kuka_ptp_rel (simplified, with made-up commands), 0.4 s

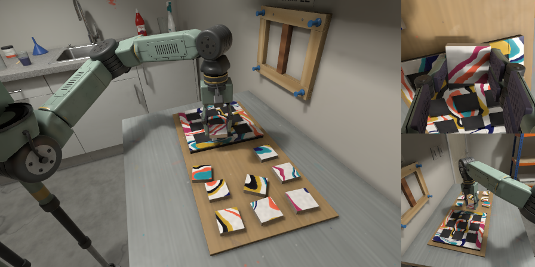R joints -54 108 79 99 70 98 59, 715 9 88, 0 0 -100, -95 31 0, 53. Torso joints 579. Base. Camera 525 -485 459, 21 78 -60, 94 -32 -8

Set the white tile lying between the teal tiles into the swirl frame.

PTP_REL {A1 -7.26, A2 2.75, A3 1.27, A4 1.85, A5 -2.57, A6 -2.69, A7 -33.37}
GRIP(43.7)
